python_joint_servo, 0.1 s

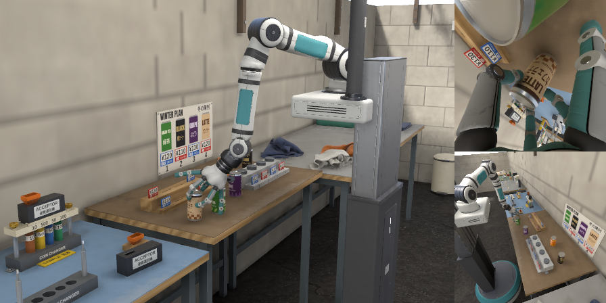R joints -60 65 107 40 -34 -98, 419 449 85, 58 28 -76, -44 90 0, 50, tips 0 -32 146, 106 -34 135, 19 27 146, -19 27 146, -106 -34 135. Torso joints 913. Base. Camera -679 1888 656, 54 -81 -21, -83 -56 0
arm.servo_j([-1.054, 1.136, 1.867, 0.707, -0.592, -1.709])
arm.gripper.move(0.050)
arm.move_thumb(0.000, -0.032, 0.146)
arm.move_index(0.106, -0.034, 0.135)
arm.move_middle(0.019, 0.027, 0.146)
arm.move_ring(-0.019, 0.027, 0.146)
arm.move_little(-0.106, -0.034, 0.135)
torso.move(0.913)
base.move(0.000, 0.000, 0.000)

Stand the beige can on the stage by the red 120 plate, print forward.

arm.servo_j([-1.050, 1.071, 1.916, 0.717, -0.580, -1.726])
arm.gripper.move(0.035)
arm.move_thumb(0.000, -0.020, 0.141)
arm.move_index(0.100, -0.032, 0.139)
arm.move_middle(0.014, 0.018, 0.143)
arm.move_ring(-0.014, 0.018, 0.142)
arm.move_little(-0.100, -0.032, 0.139)
